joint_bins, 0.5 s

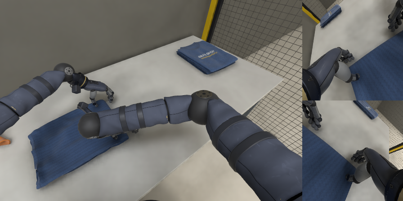R joints 73 -11 -99 87 49 -109 144, 434 121 826, 4 10 -99, 71 -70 -5, 54, tips 15 13 124, 21 81 125, 4 82 125, -13 82 121, -28 84 109. L joints 62 45 -65 72 96 -64 -41, 601 239 826, -12 -1 -99, -50 86 5, 54, tips 15 -12 124, 21 -81 125, 4 -81 125, -12 -82 122, -28 -84 109. Torso joints 655. Base. Head 0 48. Camera 129 0 1365, 67 0 -74, 0 -100 0

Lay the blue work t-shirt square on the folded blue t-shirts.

127 128 127 127 127 129 128 143 128 128 128 128 128 128 128 128 128 128 128 128 128 128 128 127 128 128 128 128 129 127 144 128 128 128 128 128 128 128 128 128 128 128 128 128 128 128 128 128 128 128 128 128
